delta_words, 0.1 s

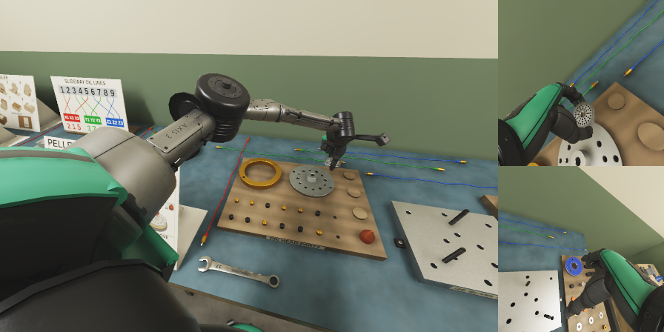R 631 217 235, 0 100 1, 74 -1 67, 96, tips 15 -12 123, 21 106 124, 4 106 125, -13 107 122, -28 104 102. L 293 436 520, 1 100 2, -39 2 -92, 48, tips 15 -14 124, 24 -78 126, 7 -77 125, -10 -40 58, -21 -40 53. Base. Head 38 39. Camera 517, -2 65 76, 100 3 0

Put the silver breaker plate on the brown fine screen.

R right 0t500500500i500500500r500500500l500500500 L left 65 up 14 away 21 ccw 17 close 14t501483497i499509499m500509498r500499499l500500500 B500500500
